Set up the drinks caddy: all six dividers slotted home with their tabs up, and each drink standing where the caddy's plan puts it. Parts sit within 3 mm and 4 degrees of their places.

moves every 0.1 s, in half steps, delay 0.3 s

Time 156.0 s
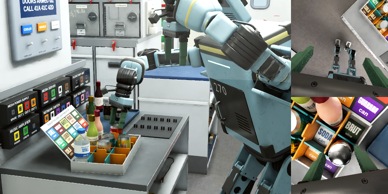C514 R465636667478597486444500583062e501578748 L522554577499600501467499594110e566536525

R497490601498522499500
R497490601500520500500
R500492600501520498500
R499492602501522498500
R499492602500522500500
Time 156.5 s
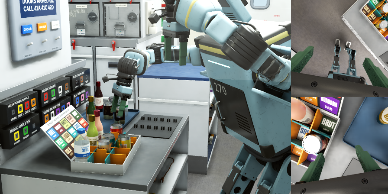C514 R464630691476596489459500591068e514573765 L522554578499600501467499594110e566536525

R499490602500522500500
R499490602500522500500
R498492599500520500500
R499492593500520500500
R499494582500518500500
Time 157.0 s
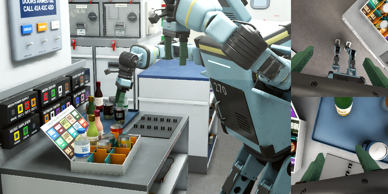C514 R464627719475597494480501598068e532569778 L522554578499600501467499594110e566536525

R499506555500512500500
R498516530
R499512511502502501500
hold
hold
